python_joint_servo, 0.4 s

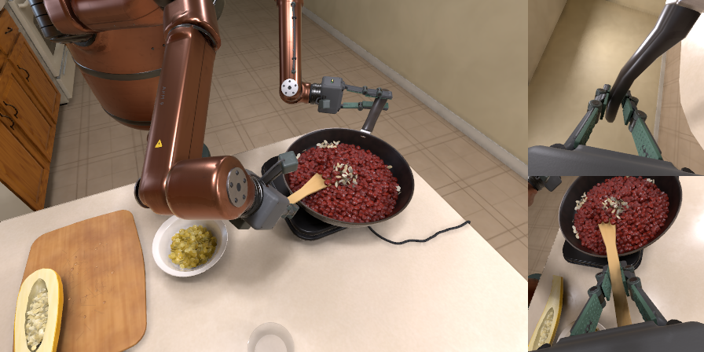R joints 107 20 136 82 90 96 37, 661 -377 1073, 18 58 -79, 94 -35 -4, 18. L joints 106 15 -130 81 -158 82 -129, 791 86 1071, 98 20 1, 1 2 -100, 25. Torso joints 463. Camera 760 -699 1548, -27 60 -75, 92 40 -1
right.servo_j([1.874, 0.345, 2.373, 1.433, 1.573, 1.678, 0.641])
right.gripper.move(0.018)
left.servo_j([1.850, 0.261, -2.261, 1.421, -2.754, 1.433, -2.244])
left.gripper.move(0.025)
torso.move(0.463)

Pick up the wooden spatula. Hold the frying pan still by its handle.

right.servo_j([1.924, 0.340, 2.311, 1.490, 1.536, 1.678, 0.613])
right.gripper.move(0.000)
left.servo_j([1.850, 0.262, -2.259, 1.423, -2.754, 1.433, -2.241])
left.gripper.move(0.000)
